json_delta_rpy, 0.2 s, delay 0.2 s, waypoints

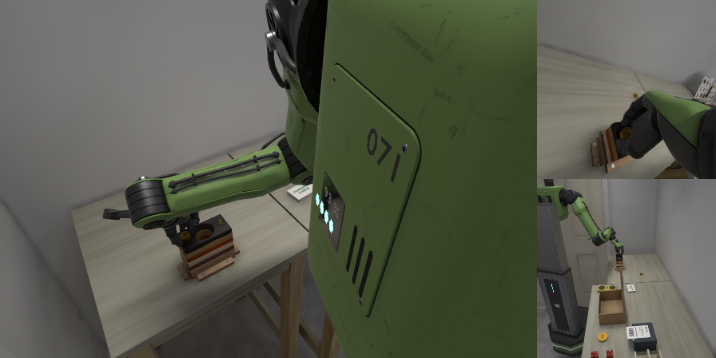R 284 -429 122, 0 0 -100, -35 -94 0, 25, tips 17 28 123, 23 66 124, 7 70 124, -10 42 57. Base. Camera 195 112 686, -16 -77 -62, -98 22 -2

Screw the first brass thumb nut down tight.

{"arm": {"position": {"x": -1.9, "y": 1.7, "z": -1.2}, "rotation": {"roll": 0.7, "pitch": -0.4, "yaw": 38.4}, "grip": 0.43, "thumb": {"thumb_x": -1.8, "thumb_y": -8.4, "thumb_z": 0.8}, "index": {"index_x": 0.9, "index_y": 6.9, "index_z": 1.2}, "middle": {"middle_x": -0.1, "middle_y": 7.5, "middle_z": 1.2}, "ring": {"ring_x": 0.0, "ring_y": -1.4, "ring_z": 7.6}}}
